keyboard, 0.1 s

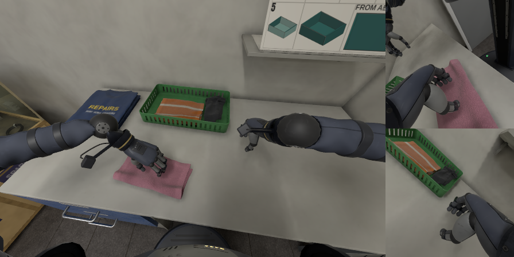R 194 410 298, -5 100 3, 0 -3 100, 47, tips 15 15 124, 21 78 125, 4 78 125, -12 79 122, -28 80 109. L -156 485 217, 2 100 -5, -97 3 26, 52, tips 16 -15 124, 21 -81 126, 4 -82 125, -13 -83 122, -27 -84 110. Base. Head 0 49. Camera 922, 0 75 66, 100 0 0

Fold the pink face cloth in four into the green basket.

R> x1 L> d1 f6 w2 z6
